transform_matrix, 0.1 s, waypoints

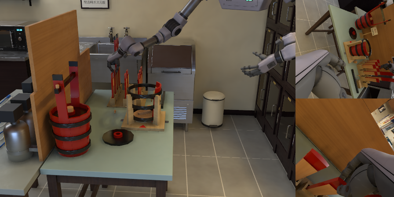R 449 -663 208, -22 -14 -97, 53 -85 0, 7, tips 14 32 125, 21 54 126, 5 54 126, -11 40 66, -27 38 59. L 278 163 363, -30 -95 -8, -72 17 67, 96, tips 15 12 123, 26 -105 124, 5 -106 125, -16 -106 122, -40 -102 103. Base. Camera 1922 710 795, -75 -56 -37, -60 80 0
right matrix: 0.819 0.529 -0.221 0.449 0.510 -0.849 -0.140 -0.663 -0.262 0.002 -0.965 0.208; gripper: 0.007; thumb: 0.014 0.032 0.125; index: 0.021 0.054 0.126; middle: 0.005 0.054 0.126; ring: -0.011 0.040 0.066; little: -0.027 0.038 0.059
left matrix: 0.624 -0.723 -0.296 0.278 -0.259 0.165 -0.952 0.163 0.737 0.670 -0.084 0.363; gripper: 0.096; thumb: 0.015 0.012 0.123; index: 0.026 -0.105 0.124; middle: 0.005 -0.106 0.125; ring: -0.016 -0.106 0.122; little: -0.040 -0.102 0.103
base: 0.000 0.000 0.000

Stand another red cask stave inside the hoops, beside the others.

right matrix: 0.819 0.529 -0.222 0.448 0.510 -0.849 -0.140 -0.662 -0.262 0.001 -0.965 0.207; gripper: 0.000; thumb: 0.015 0.041 0.122; index: 0.021 0.049 0.124; middle: 0.005 0.050 0.124; ring: -0.012 0.040 0.066; little: -0.027 0.038 0.058
left matrix: 0.626 -0.723 -0.294 0.278 -0.258 0.163 -0.952 0.163 0.736 0.672 -0.084 0.362
base: 0.000 0.000 0.001
